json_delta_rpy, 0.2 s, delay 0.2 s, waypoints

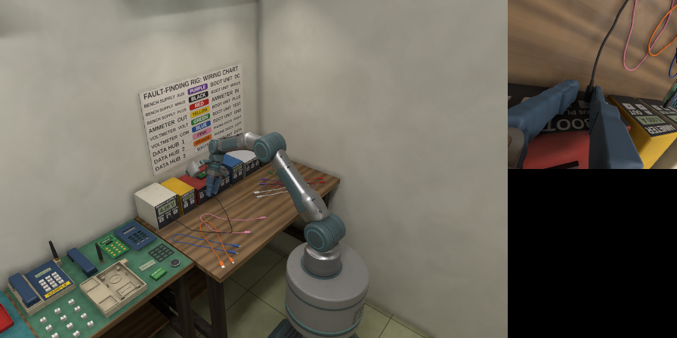R 692 7 55, 0 35 -94, 1 94 35, 24. Base. Camera -455 1008 1087, 56 -66 -51, -77 -64 -1

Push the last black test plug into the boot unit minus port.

{"arm": {"position": {"x": -1.5, "y": 2.8, "z": -0.4}, "rotation": {"roll": -0.4, "pitch": 0.0, "yaw": -0.3}}, "base": {"forward": 0.4, "left": -0.3, "turn_left": 0.0}}
